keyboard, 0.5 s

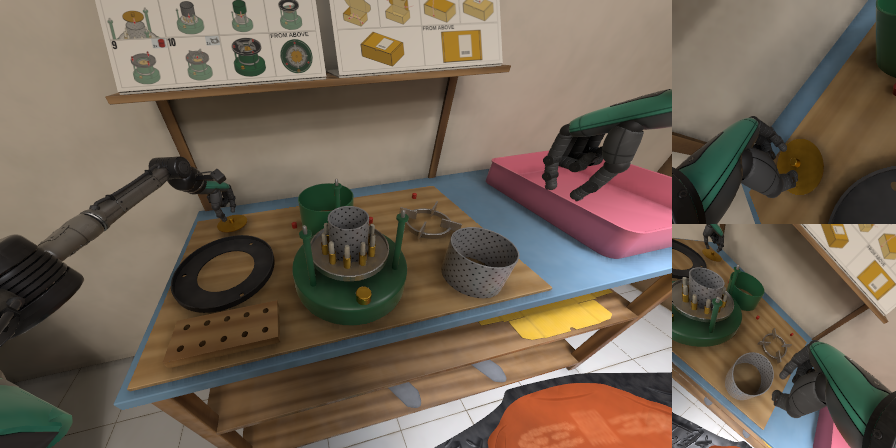R 338 186 320, 0 100 0, -38 0 92, 9, tips 15 30 124, 15 64 126, 7 44 74, -10 40 66, -22 39 59. L -353 404 609, 0 100 0, -18 0 -98, 20, tips 15 -23 124, 15 -72 126, 6 -44 74, -10 -40 66, -22 -39 60. Base. Head 17 29. Camera 462, -3 60 80, 100 4 0

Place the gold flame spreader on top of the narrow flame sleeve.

R> x1 L> d1 f12 x4 thumb 0 -2 0 index 0 4 0
